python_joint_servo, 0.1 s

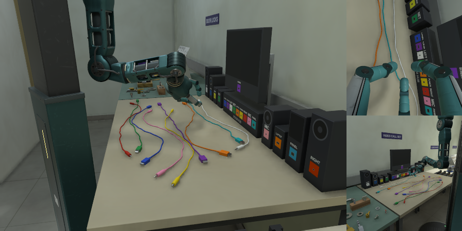R joints 51 -11 111 46 -110 -1, 389 -105 955, 81 7 -58, 36 -84 40, 31, tips 0 -24 153, 21 12 152, -21 12 152. Torso joints 810. Base. Camera -306 -849 1210, 58 75 -30, 79 -62 -3
arm.servo_j([0.893, -0.191, 1.936, 0.806, -1.915, -0.009])
arm.gripper.move(0.031)
arm.move_thumb(0.000, -0.024, 0.153)
arm.move_index(0.021, 0.012, 0.152)
arm.move_middle(-0.021, 0.012, 0.152)
torso.move(0.810)
base.move(0.000, 0.000, 0.000)

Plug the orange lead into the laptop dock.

arm.servo_j([0.909, -0.201, 1.939, 0.806, -1.900, -0.004])
arm.move_index(0.021, 0.011, 0.153)
arm.move_middle(-0.021, 0.011, 0.153)
